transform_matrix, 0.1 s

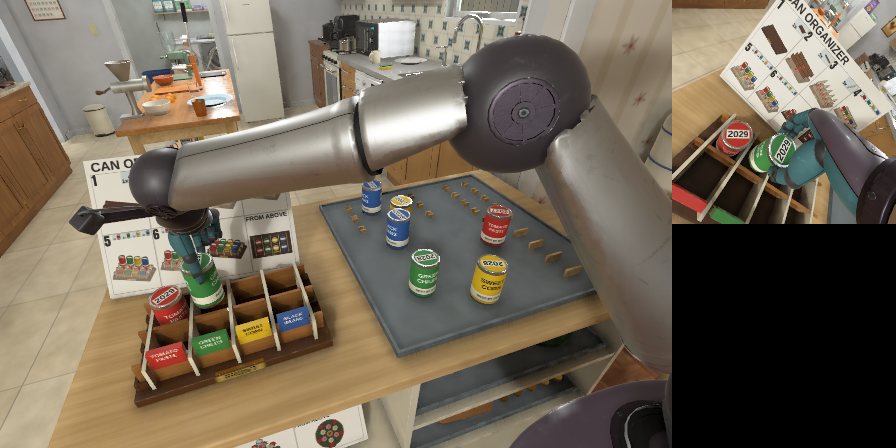R 524 498 155, -1 0 -100, 99 10 -1, 47, tips 15 14 124, 24 77 125, 6 76 125, -10 43 56, -22 42 51. Base. Camera 32 382 528, 79 -22 -57, -30 -95 -5
matrix: -0.103 0.995 -0.006 0.524 0.995 0.103 0.003 0.498 0.004 -0.005 -1.000 0.155; gripper: 0.047; thumb: 0.015 0.014 0.124; index: 0.024 0.077 0.125; middle: 0.006 0.076 0.125; ring: -0.010 0.043 0.056; little: -0.022 0.042 0.051
base: 0.000 0.000 0.000

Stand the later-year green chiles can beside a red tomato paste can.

matrix: -0.102 0.995 -0.006 0.524 0.995 0.102 0.003 0.497 0.004 -0.006 -1.000 0.154; gripper: 0.032; thumb: 0.016 0.029 0.122; index: 0.024 0.070 0.124; middle: 0.006 0.067 0.123; ring: -0.011 0.043 0.056; little: -0.021 0.041 0.052
